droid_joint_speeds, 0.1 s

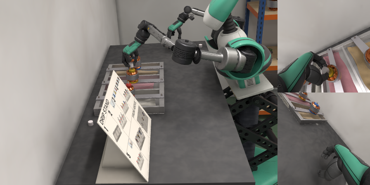R joints 120 129 -89 112 106 -74 -35, 319 -547 85, 2 -2 -100, 95 30 1, 42, tips 15 18 124, 23 76 126, 6 76 125, -10 40 66, -21 39 60. L joints 121 14 -91 82 71 -87 79, 607 -29 153, -3 -3 -100, -98 -18 3, 16, tips 16 -31 124, 23 -62 125, 6 -62 125, -10 -43 56, -22 -42 51. Torso joints 147. Base. Camera 539 1632 845, 2 -89 -46, -100 1 -7

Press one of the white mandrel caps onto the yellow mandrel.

[0.00, 0.00, 0.00, 0.00, 0.00, 0.00, 0.00, 0.56, 0.000, 0.000, 0.000, 0.000, 0.000, 0.000, 0.000, 0.000, 0.000, 0.000, 0.000, 0.000, 0.000, 0.000, 0.000, -0.02, 0.02, -0.01, 0.02, -0.02, 0.01, 0.01, 0.99, 0.000, 0.000, 0.000, 0.000, 0.000, 0.000, 0.000, 0.000, 0.000, 0.000, 0.000, 0.000, 0.000, 0.000, 0.000, 0.000, 0.000, 0.000, 0.00]
